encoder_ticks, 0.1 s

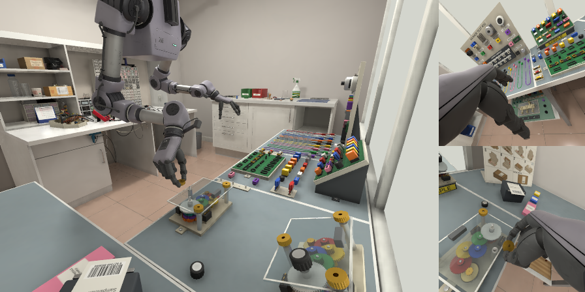R joints -28 -4 111 -40 -78 114, 256 -360 97, 28 0 -96, -23 -97 -6, 11, tips 15 28 124, 22 63 126, 5 44 65, -12 41 58, -27 39 53. L joints -46 20 133 -4 -36 23, 289 320 189, 24 0 -97, -97 0 -24, 96, tips 15 12 123, 26 -105 124, 5 -106 125, -16 -106 122, -40 -102 103. Torso joints 575. Base. Camera 503 -867 391, -22 92 -31, 97 22 -1
1731,2002,3306,1590,1155,3345,11,15,28,124,22,63,126,5,44,65,-12,41,58,-27,39,53,1521,2280,3556,2001,1640,2314,96,15,12,123,26,-105,124,5,-106,125,-16,-106,122,-40,-102,103,575,0,0,2048

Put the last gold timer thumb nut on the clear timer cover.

1733,2002,3346,1598,1144,3288,0,16,38,122,21,53,123,5,45,64,-12,42,57,-27,40,52,1521,2280,3557,2001,1640,2314,96,15,12,123,26,-105,124,5,-106,125,-16,-106,122,-40,-102,103,575,0,0,2048
